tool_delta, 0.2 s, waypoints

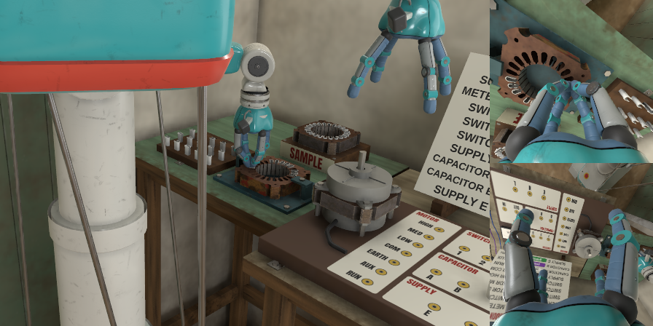R 231 213 781, 0 100 0, -28 0 96, 126, tips 0 -73 123, 72 0 123, 0 72 123, -72 0 123. L 41 482 1122, 1 100 -1, -85 0 -52, 0, tips 0 6 123, 4 0 122, 0 -6 122, -4 0 123. Base. Camera 534, 2 40 92, 100 -6 0

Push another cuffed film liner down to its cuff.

R500500500 L497500480500499496500t500492492i487500489m500514489r514500488 B500500500
